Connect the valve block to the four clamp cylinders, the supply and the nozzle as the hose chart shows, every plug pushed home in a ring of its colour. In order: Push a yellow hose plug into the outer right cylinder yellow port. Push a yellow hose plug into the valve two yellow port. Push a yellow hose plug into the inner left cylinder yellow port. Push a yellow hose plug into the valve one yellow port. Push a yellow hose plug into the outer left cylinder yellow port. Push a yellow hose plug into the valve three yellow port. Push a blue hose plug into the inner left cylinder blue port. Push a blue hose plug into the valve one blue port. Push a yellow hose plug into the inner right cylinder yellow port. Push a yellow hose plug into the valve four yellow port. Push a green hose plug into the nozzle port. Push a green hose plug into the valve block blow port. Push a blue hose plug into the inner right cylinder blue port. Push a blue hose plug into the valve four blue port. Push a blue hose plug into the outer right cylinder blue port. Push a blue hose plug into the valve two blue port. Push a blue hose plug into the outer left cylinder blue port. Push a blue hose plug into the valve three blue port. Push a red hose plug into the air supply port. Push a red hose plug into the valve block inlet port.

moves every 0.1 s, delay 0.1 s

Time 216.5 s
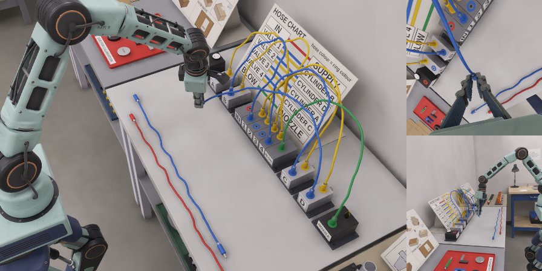C549 R497749498506597525492525404012e429634444

R521499482498492484500
R521500481497491484500
R522500480497491484500
R522500480498492483500
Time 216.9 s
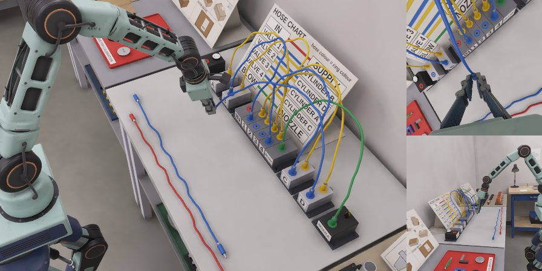C549 R506749490525594524511522403012e426630440

R521501481498492484500
R521502482498491484500
R522503484498491484500
R526504490498492485500
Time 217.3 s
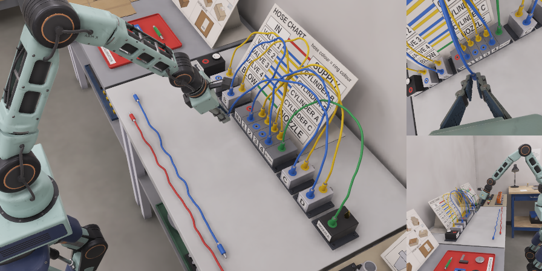C549 R516749482544586526528515405012e427629435

R528506499498493487500
R531509508498493488500
R531510514499494489500
R526509515500496492500
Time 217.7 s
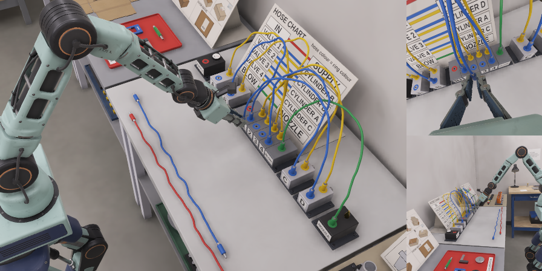C549 R528752481557576530541505409012e436633431

R521509512500497494500
R513506507
R507504503
R503501501
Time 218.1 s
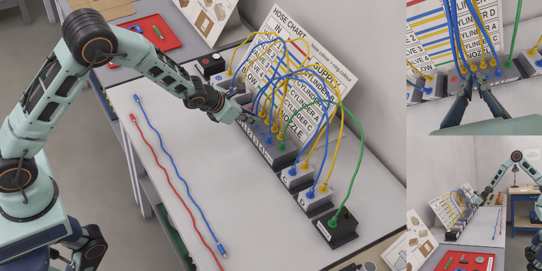C549 R537756486563571533546500411012e444639434

hold
hold
hold
hold
hold
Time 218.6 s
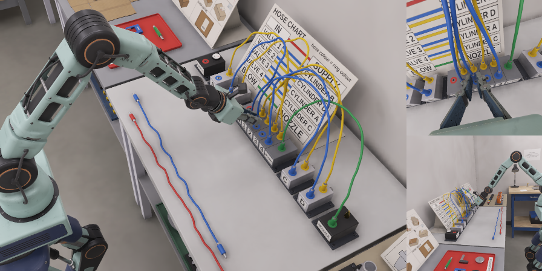C549 R538756487563571533546501411012e445640434

hold
hold
hold
R500502500
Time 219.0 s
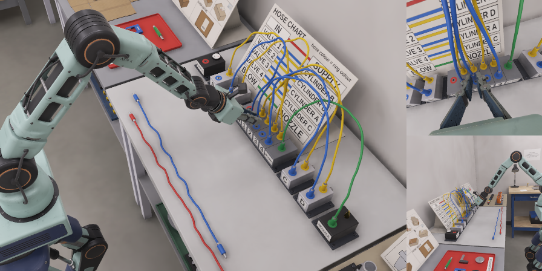C549 R538756487563571533546501411012e445640434

R500505500
R500506500
R500506500
R499506500
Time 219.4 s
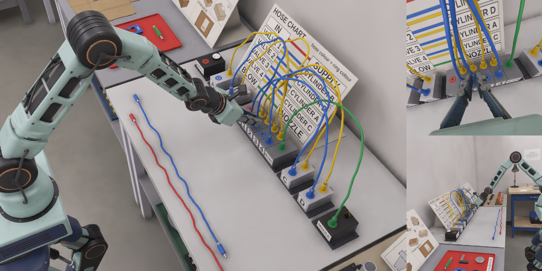C549 R538758487563571533546501411012e446641434

R499505500
R499506499
R499507499
R500507500
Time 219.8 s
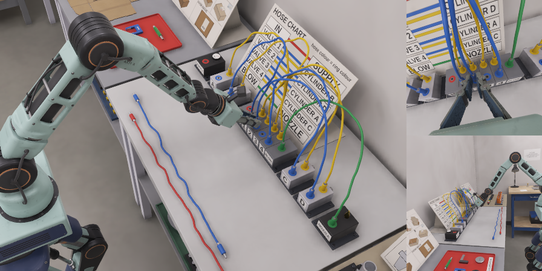C549 R538759487563570533546501411012e446641434

hold
hold
hold
R499508499498500502500
R498513499498500503500
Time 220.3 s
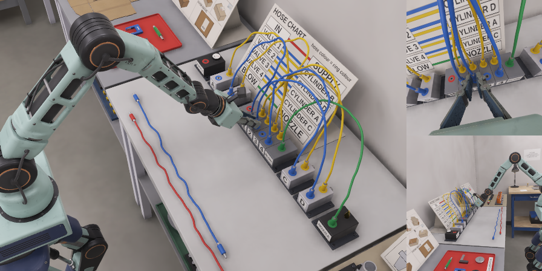C549 R538760487563570533546501411012e447642434

R498516499498500504500
R497517499
R497517499499500503500
R497512499500500501500
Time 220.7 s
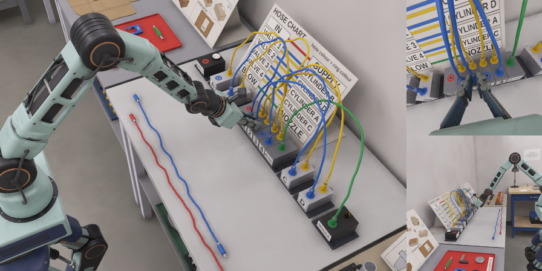C549 R538761487563571532546500411012e448643435

R498507499499500501500
R499502500499500501500
R500499500
R500498500
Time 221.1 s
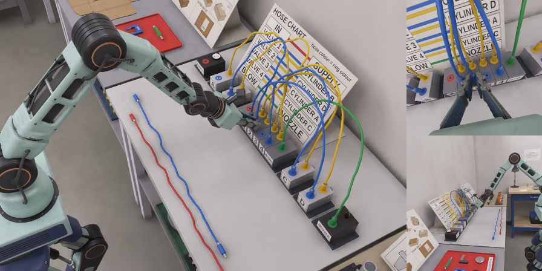C549 R538761487563570533545500411012e447643435

hold
hold
hold
R500498500500500500512
hold
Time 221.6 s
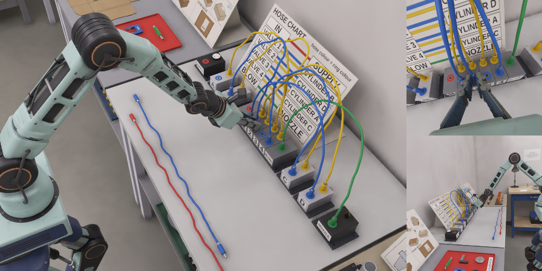C549 R538761487563571532546500411012e447643435

hold
hold
R495498498
R486494493501501501500
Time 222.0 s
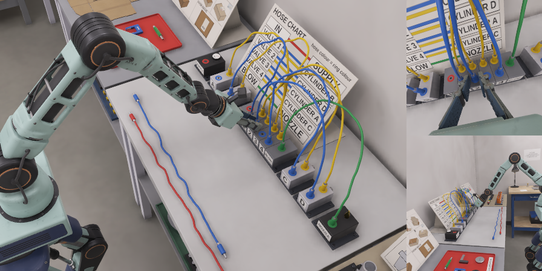C549 R538761487563571532546500411024e447642435

R479489489502503503500
R474486486502505507500
R472485488503507511500
R471485491504509514500
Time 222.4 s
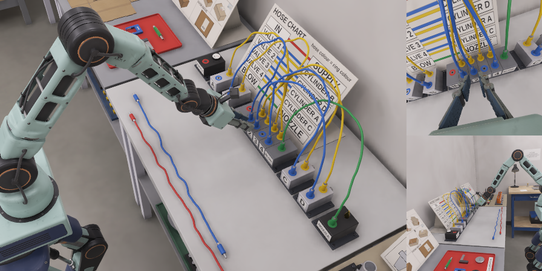C549 R528756482559574531540506409024e438634431

R472489497505510515500
R473494505505511515500
R475497510505511515500
R475497514505511515500
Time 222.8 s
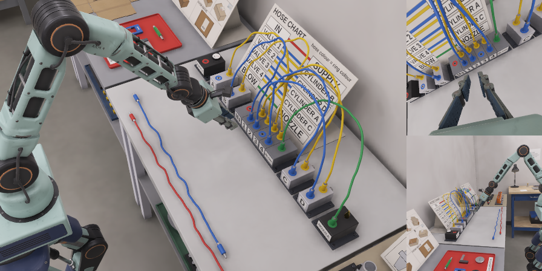C549 R518752481549583529525518405024e431630432

R476498513504511515500e485500517
R475500513504511515500e488501514
R475500513505510515500e493500509
R476499512505510515500e496500505
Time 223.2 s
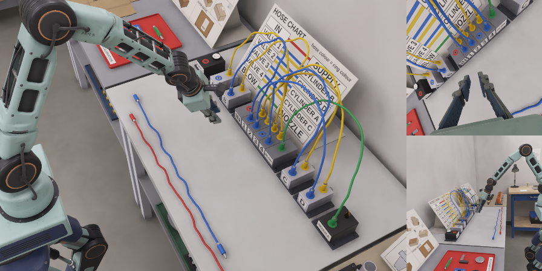C549 R507751486534590527504528404024e424629438

R476500513505510515500
R476500512505511515500
R476500512505510515500
R475501512505510514500
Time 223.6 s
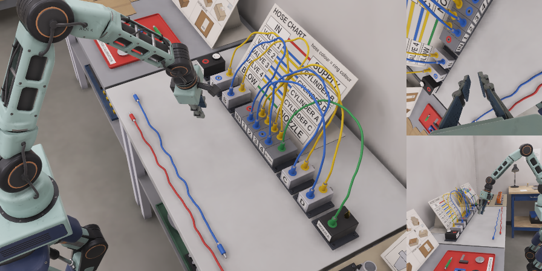C549 R495750492516594531478533408024e423629440

R475503512505510514500
R473504513505510515500
R474506513505511515500
R473508513505511515500
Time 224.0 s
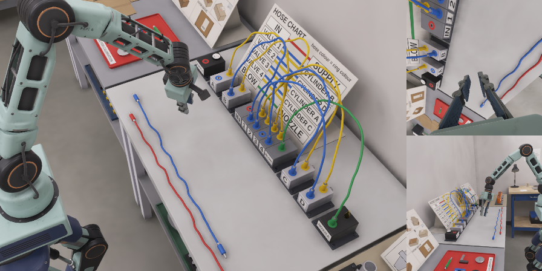C549 R485751497503594535460533415024e423629440

R473509512505510515500
R472509512505510515500
R472509512505510515500
R471509513505511515500
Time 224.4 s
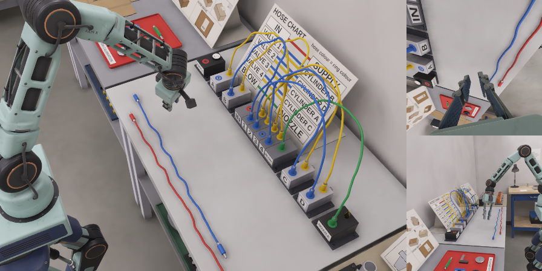C549 R471755503487589543437526427024e426631441

R472509513505511514500
R472509513505510514500
R471510512505510515500
R473511513505510515500
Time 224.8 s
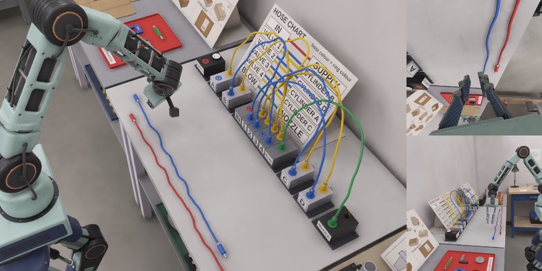C549 R459759509476582552422515440024e430634442

R476513515505510513500
R480516516504509511500
R487515514503506509500
R492512510503504506500e510512510
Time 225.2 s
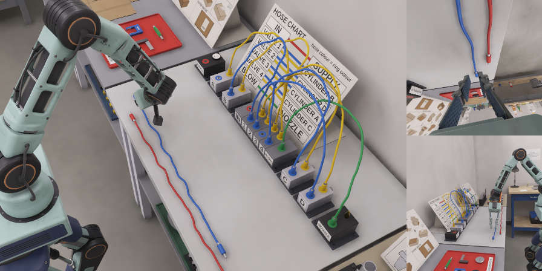C549 R449764514470574560413504451024e434637444

R496507506502502503500
hold
R500500501
hold
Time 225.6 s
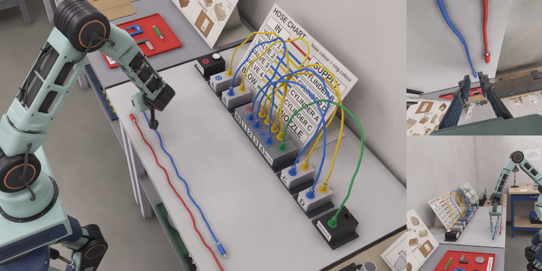C549 R447768517468571563411500455024e437641447

hold
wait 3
R495502510500501501500
R490504519
R488507522
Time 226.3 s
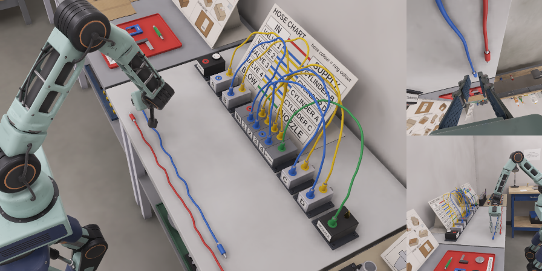C549 R445769522468570563411499455024e437642449

R491508519499501500500
R494510513
R498511506
R500509501
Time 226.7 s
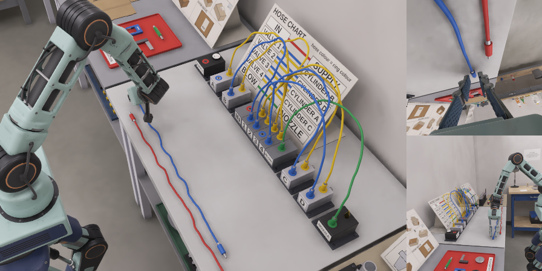C549 R442773527468571563410499456024e437645453

R500506500
R500504500
hold
hold
R500503500500500500490
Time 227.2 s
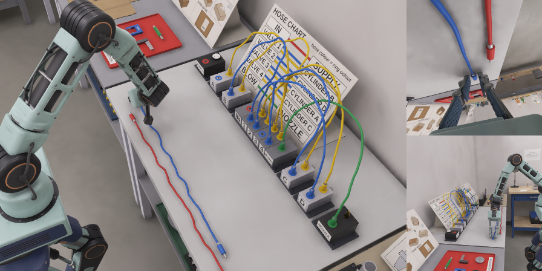C549 R442774527468571563410499456024e438646454

R500503500500500500490
R500503500499500500490
R501502500499501500492
R500502500500501499493
